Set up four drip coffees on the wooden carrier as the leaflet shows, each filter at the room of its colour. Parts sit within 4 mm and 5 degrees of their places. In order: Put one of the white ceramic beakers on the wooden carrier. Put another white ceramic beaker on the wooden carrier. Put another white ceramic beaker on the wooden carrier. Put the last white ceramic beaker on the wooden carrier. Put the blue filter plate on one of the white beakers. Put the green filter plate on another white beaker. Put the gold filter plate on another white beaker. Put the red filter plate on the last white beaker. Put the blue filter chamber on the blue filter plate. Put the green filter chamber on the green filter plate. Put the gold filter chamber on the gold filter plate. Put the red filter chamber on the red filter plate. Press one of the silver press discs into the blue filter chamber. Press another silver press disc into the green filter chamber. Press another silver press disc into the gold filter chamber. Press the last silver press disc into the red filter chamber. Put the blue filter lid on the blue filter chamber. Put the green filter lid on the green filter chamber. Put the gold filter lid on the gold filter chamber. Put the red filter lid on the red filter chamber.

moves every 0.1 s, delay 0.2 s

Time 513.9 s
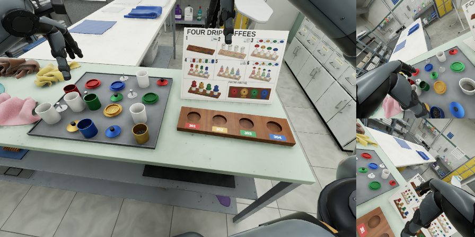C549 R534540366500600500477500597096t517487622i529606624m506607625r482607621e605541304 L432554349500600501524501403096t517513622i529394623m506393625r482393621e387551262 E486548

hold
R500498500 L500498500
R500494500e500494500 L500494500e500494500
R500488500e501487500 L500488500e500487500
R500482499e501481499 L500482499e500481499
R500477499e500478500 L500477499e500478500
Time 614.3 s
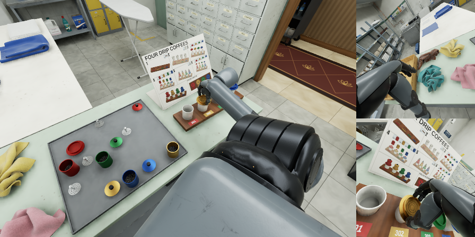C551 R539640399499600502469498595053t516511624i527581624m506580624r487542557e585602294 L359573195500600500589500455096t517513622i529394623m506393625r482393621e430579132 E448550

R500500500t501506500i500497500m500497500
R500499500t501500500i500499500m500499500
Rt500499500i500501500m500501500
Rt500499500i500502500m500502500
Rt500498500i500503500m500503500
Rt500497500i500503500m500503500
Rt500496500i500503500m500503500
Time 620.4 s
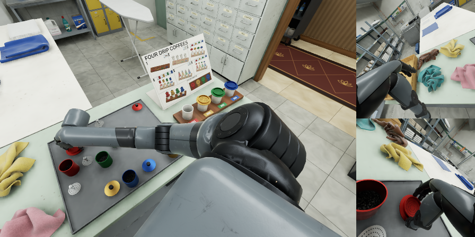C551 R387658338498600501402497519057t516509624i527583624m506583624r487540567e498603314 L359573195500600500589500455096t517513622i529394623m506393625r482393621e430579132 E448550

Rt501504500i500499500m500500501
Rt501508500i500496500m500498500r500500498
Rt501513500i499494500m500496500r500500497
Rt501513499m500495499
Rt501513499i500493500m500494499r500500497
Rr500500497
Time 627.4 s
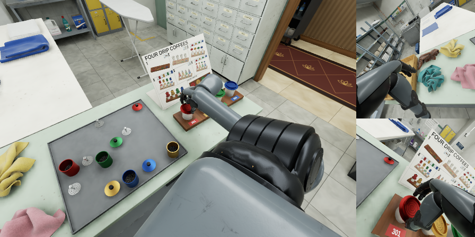C551 R517639384499600502451498587064t516506624i527586625m506586624r487542557e584604291 L359573195500600500589500455096t517513622i529394623m506393625r482393621e430579132 E448550

R482483482500491499500r500500504
R475488475500487499500
R473493473500484500500
R473496473499483500500
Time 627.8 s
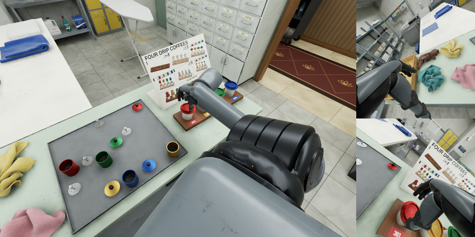C551 R512631379499600502445498583065t517506624i527587625m506588624r487540565e585602293 L359573195500600500589500455096t517513622i529394623m506393625r482393621e430579132 E448550

R474499475499482500500
R476500477500482501500
R478501477500482501500
R480501477499482500500
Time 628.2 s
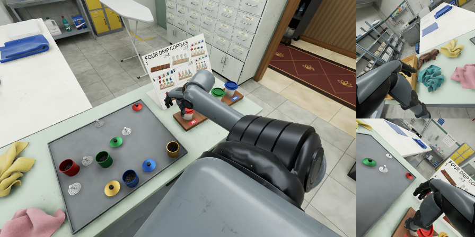C551 R501629367499600501426499567065t517506624i527587625m506588624r487540566e586601294 L359573195500600500589500455096t517513622i529394623m506393625r482393621e430579132 E448550

R480500478500482500500
R481501479500483500500
R482501479500483500500
R483502478499482500500
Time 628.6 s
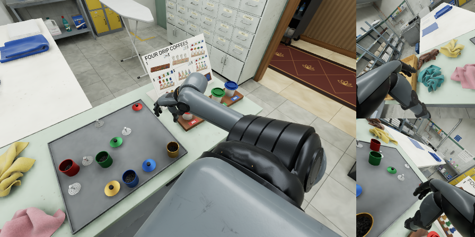C551 R492630357499600501410499544065t517506624i527587625m506588624r487540566e587598298 L359573195500600500589500455096t517513622i529394623m506393625r482393621e430579132 E448550

R484502478499482500500
R484502478500482500500
R484502477500482500500
R485502477500483500500
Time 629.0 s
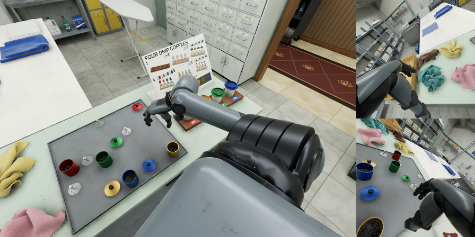C551 R484631347499600500402499519065t517506624i527587625m506588624r487540566e586596303 L359573195500600500589500455096t517513622i529394623m506393625r482393621e430579132 E448550

R485502476499483500500
R485502476499482500500
R485502475500482501500
R486503474500483501500
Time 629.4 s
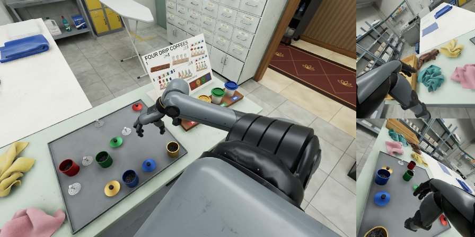C551 R477632337500600500400500492065t517506624i527587625m506588624r487540566e583595309 L359573195500600500589500455096t517513622i529394623m506393625r482393621e430579132 E448550

R486503473500483500500
R486503472500482500500
R486504470499482500500
R485505468499482500500
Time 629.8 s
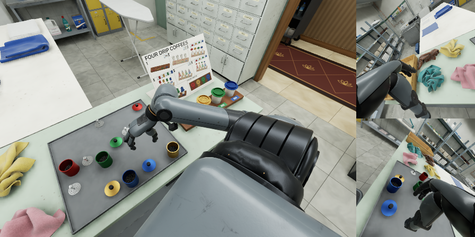C551 R471633326499600500406500466065t517506624i527587625m506588624r487540566e579595315 L359573195500600500589500455096t517513622i529394623m506393625r482393621e430579132 E448550

R483506465500482500500
R482507463500483500500
R484510466500487500500
R487511473500491500500e481513499
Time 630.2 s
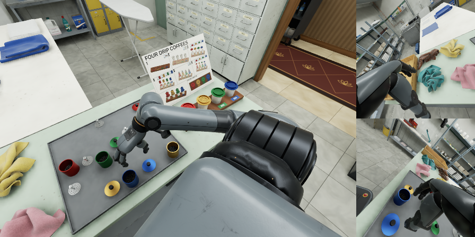C551 R465635312500600500419500441065t517506624i527587625m506588624r487540566e570597321 L359573195500600500589500455096t517513622i529394623m506393625r482393621e430579131 E448550

R493511485500495500500
R498509495
R500506500
hold
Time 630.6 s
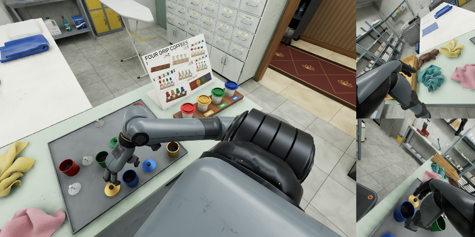C551 R459640300501600501429501430065t517506624i527587625m506588624r487540566e562601322 L359573195500600500589500455096t517513622i529394623m506393625r482393621e430579132 E448550

hold
hold
R501508500
R502516501
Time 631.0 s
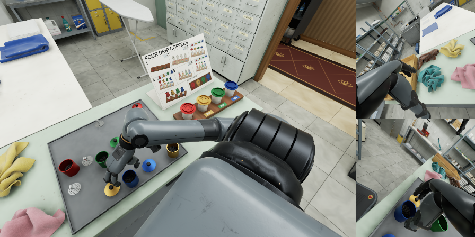C551 R459642300500600500429500430065t517506624i527587625m506588624r487540566e562602322 L359573195500600500589500455096t517513622i529394623m506393625r482393621e430579131 E448550

R501518501
R501517500t500503500i500498500m500497500
R500513500t500505500i500496500m500495500
R500510500
